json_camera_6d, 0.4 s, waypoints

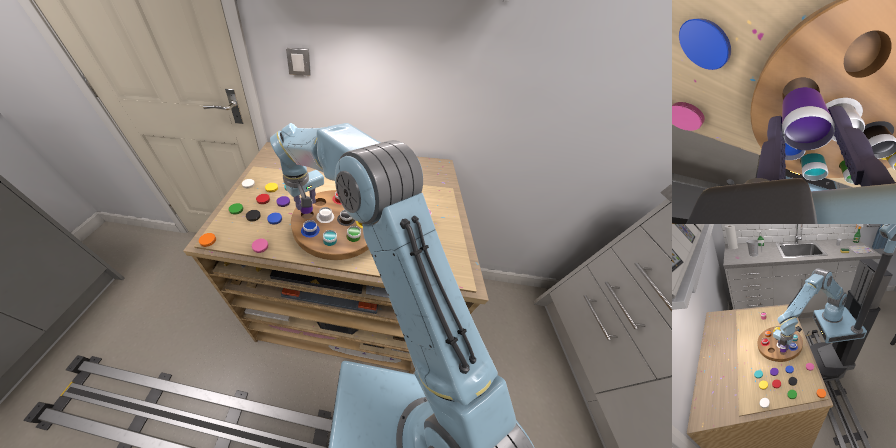R -108 -58 730, 0 68 73, 83 -41 38, 38. Base. Camera 582, 0 -69 -73
{"arm": {"position": [-0.108, -0.058, 0.730], "rotation": [-0.563, -0.603, 0.565, 0.827, -0.414, 0.381], "gripper": 0.038}, "base": [0.000, 0.000, 0.000]}

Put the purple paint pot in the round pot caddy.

{"arm": {"position": [-0.107, -0.051, 0.737], "rotation": [-0.564, -0.600, 0.568, 0.826, -0.415, 0.382], "gripper": 0.028}, "base": [0.000, 0.000, 0.000]}
